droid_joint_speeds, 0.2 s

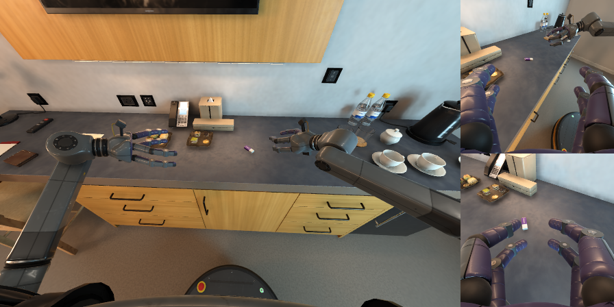R joints 30 74 -47 124 52 -29 110, 698 -207 153, 69 48 -54, 58 -82 0, 50, tips 22 -39 176, 22 31 176, -22 31 176, -22 -31 176. L joints -12 40 23 111 -74 75 -144, 546 261 234, 43 -83 -34, -85 -50 15, 151, tips 22 88 176, 22 -88 176, -22 -88 176, -22 88 176. Torso joints 560. Camera 130 3 633, 70 3 -72, 4 -100 0

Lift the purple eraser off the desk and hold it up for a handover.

[0.29, -0.85, -0.16, -0.39, -0.26, -0.71, 0.01, 0.69, 0.000, -0.006, 0.008, 0.000, 0.055, 0.015, 0.000, 0.055, 0.015, 0.000, -0.055, 0.015, -0.01, 0.00, 0.00, 0.01, 0.00, 0.00, 0.01, 0.00, 0.000, 0.000, 0.000, 0.000, 0.000, 0.000, 0.000, 0.000, 0.000, 0.000, 0.000, 0.000, 0.000]
